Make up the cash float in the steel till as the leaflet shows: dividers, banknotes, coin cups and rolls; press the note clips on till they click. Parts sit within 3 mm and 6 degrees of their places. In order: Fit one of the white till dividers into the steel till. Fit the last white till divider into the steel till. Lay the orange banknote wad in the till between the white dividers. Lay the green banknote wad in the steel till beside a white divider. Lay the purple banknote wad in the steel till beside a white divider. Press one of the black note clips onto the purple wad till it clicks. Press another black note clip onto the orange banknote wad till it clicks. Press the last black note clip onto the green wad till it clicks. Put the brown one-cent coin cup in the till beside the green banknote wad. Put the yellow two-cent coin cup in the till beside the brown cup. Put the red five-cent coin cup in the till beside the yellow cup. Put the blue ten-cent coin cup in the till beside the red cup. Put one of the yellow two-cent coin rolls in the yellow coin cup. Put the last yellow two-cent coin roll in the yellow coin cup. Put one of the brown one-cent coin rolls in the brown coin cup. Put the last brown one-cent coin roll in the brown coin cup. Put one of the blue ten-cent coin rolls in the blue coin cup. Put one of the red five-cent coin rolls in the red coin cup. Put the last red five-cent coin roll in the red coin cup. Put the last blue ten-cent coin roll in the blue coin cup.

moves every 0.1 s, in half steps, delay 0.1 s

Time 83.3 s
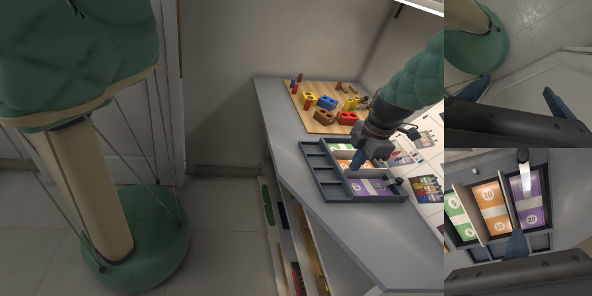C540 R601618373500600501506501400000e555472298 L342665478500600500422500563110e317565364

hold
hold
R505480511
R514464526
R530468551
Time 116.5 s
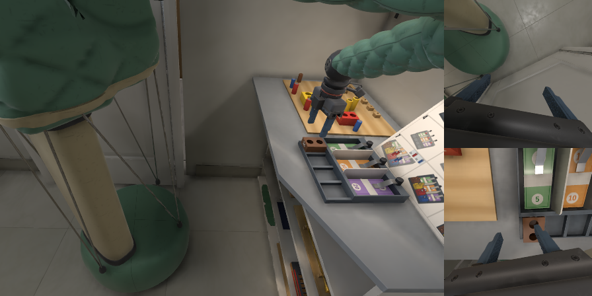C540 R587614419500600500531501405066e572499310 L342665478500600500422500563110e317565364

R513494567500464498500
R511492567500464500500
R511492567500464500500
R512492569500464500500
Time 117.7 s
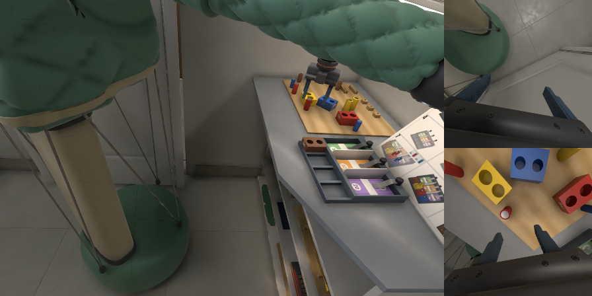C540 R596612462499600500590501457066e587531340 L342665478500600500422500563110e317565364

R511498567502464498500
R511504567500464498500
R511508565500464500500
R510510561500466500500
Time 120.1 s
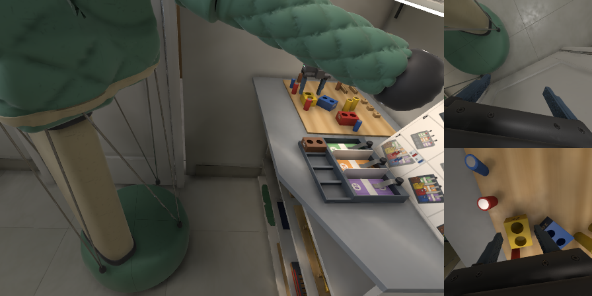C540 R601620486500600500600500502066e592545363 L342665478500600500422500563110e317565364

R498510498
hold
hold
R498496500500500500460
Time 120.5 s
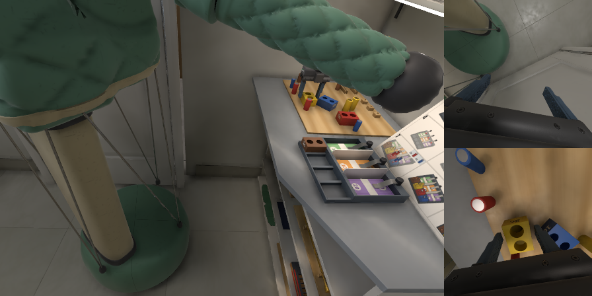C540 R601623486501600500600499502066e591546363 L342665478500600500422500563110e317565364

R498496500500500500460
R498496500500500500460
R498496500500500500460
R496496501500500500490
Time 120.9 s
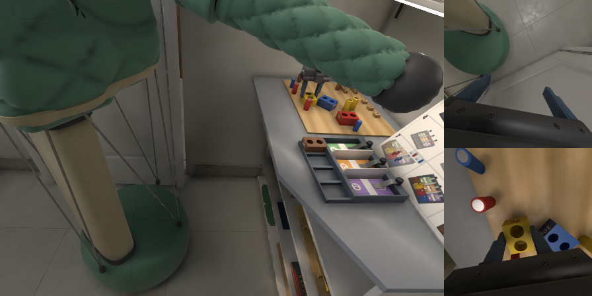C540 R601623486500600500600500502049e591546363 L342665478500600500422500563110e317565364

R496496501500500500490
R498496500500500500490
hold
R498496498
hold
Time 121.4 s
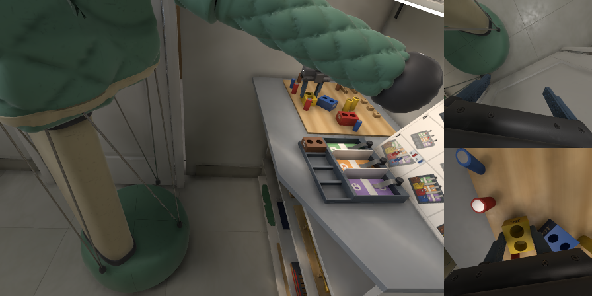C540 R601623486500600500600500502049e591546363 L342665478500600500422500563110e317565364

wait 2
R498470498500502500500
R497442497
R495422489500506500500
R493422477500510500500
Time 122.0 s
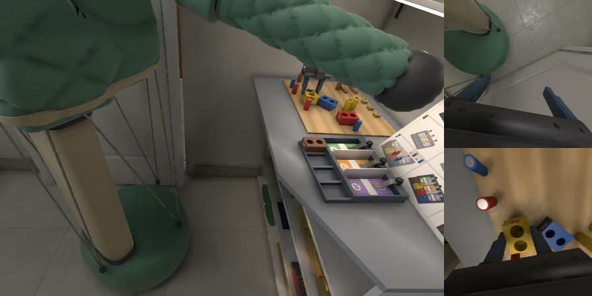C540 R601616486500600500600500501049e592542361 L342665478500600500422500563110e317565364

R493444459500518500500
R489468441500526500500
R488484429500532500500
R489492423500536500500
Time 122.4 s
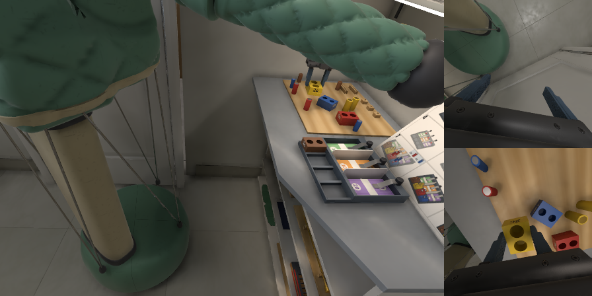C540 R599605476501600501599500485049e590535349 L342665478500600500422500563110e317565364

R486498421500536502500
R484498422500536502500
R486498421498536500500
R487498423498536500500
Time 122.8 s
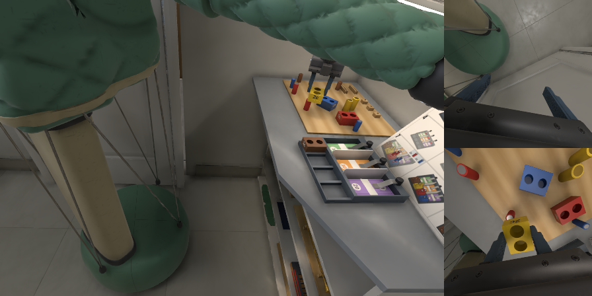C540 R597605459500600501591500459049e585526334 L342665478500600500422500563110e317565364

R486498421500536500500
R486498421500536500500
R488498421500536500500
R487498423500536500500
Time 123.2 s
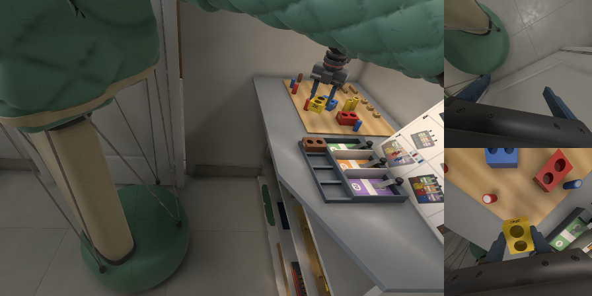C540 R594606441501600500576500436049e579513321 L342665478500600500422500563110e317565364

R486498421500536502500
R486500421500536502500
R489498423500534500500
R486498421498536500500e461436456
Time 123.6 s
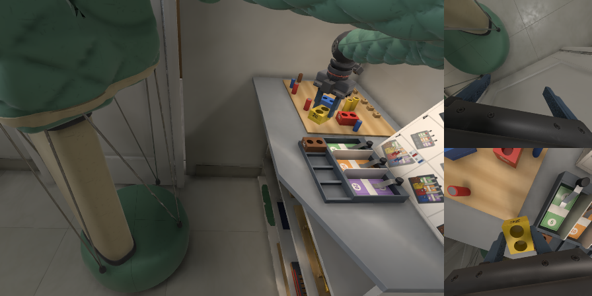C540 R592606424500600501556500417049e572498310 L342665478500600500422500563110e317565364

R486498421498536500500
R486498421500536500500
R489500423500536500500
R487500425500534500500
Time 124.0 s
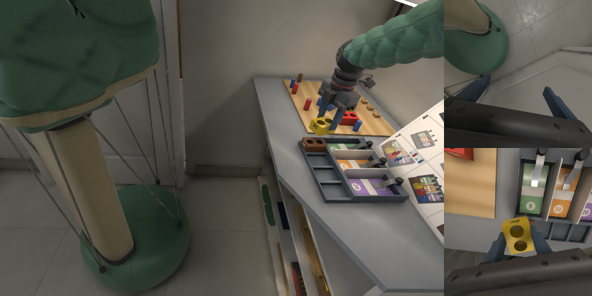C540 R589607407500600500532500405049e563484302 L342665478500600500422500563110e317565364

R488504431500532500500
R490508439500528500500
R493512459498520500500
R497514476498512500500
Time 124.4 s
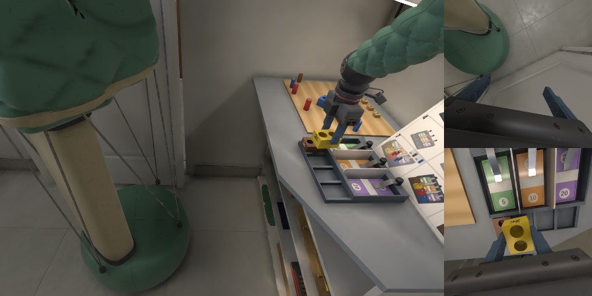C540 R587608392501600500510500400049e557475299 L342665478500600500422500563110e317565364

R498510492
hold
R500496502500500500500
hold
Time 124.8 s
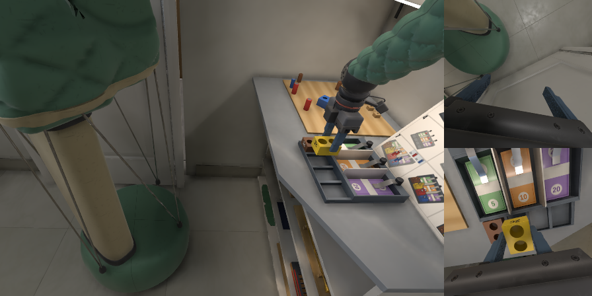C540 R587610390500600500507500400049e557475299 L342665478500600500422500563110e317565364

R498498502
R498512502
R498524502
R499526504
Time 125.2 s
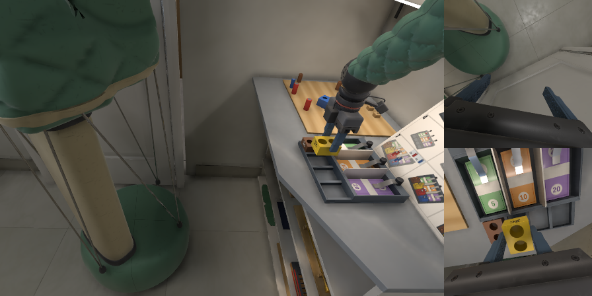C540 R587612390500600500506500400049e558477299 L342665478500600500422500563110e317565364

R499522504
R498534502
R500546500
R500538500
